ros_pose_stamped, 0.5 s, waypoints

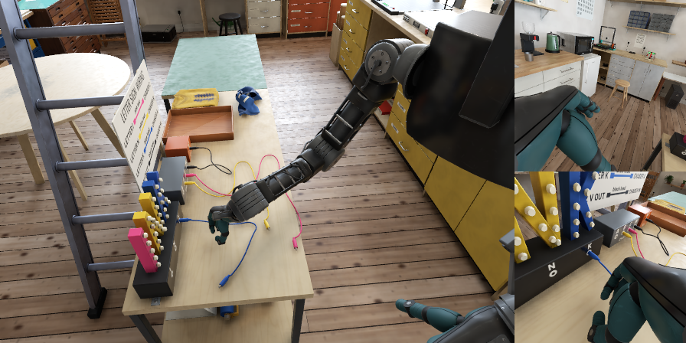R 542 -361 69, 37 7 -93, -14 -98 -12, 11, tips 17 29 106, 17 65 108, 7 44 74, -10 40 66. L 521 132 364, 18 -66 -73, -98 -21 -6, 96, tips 15 12 123, 21 -106 124, 4 -106 125, -13 -107 122. Base. Camera 744 170 812, -42 -62 -66, -81 59 -3
right_pose: {position: {x: 0.5423, y: -0.3610, z: 0.0686}, orientation: {x: -0.979, y: 0.078, z: -0.184, w: 0.048}}
right_gripper: {position: 0.0107}
right_thumb: {thumb_x: 0.0171, thumb_y: 0.0287, thumb_z: 0.1062}
right_index: {index_x: 0.0174, index_y: 0.0649, index_z: 0.1080}
right_middle: {middle_x: 0.0066, middle_y: 0.0438, middle_z: 0.0739}
right_ring: {ring_x: -0.0098, ring_y: 0.0405, ring_z: 0.0661}
left_pose: {position: {x: 0.5206, y: 0.1324, z: 0.3639}, orientation: {x: 0.715, y: -0.594, z: 0.301, w: 0.211}}
left_gripper: {position: 0.0960}
left_thumb: {thumb_x: 0.0150, thumb_y: 0.0120, thumb_z: 0.1231}
left_index: {index_x: 0.0211, index_y: -0.1056, index_z: 0.1242}
left_middle: {middle_x: 0.0040, middle_y: -0.1062, middle_z: 0.1253}
left_ring: {ring_x: -0.0126, ring_y: -0.1069, ring_z: 0.1215}
base: {forward: 0.0000, left: 0.0000, turn_left: 0.000}

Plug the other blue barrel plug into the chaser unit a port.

right_pose: {position: {x: 0.5590, y: -0.2723, z: 0.0301}, orientation: {x: -0.976, y: -0.119, z: -0.181, w: 0.029}}
right_gripper: {position: 0.0105}
right_thumb: {thumb_x: 0.0170, thumb_y: 0.0285, thumb_z: 0.1062}
right_index: {index_x: 0.0172, index_y: 0.0649, index_z: 0.1079}
right_middle: {middle_x: 0.0065, middle_y: 0.0437, middle_z: 0.0732}
right_ring: {ring_x: -0.0098, ring_y: 0.0407, ring_z: 0.0653}
left_pose: {position: {x: 0.5207, y: 0.1328, z: 0.3638}, orientation: {x: 0.715, y: -0.594, z: 0.301, w: 0.211}}
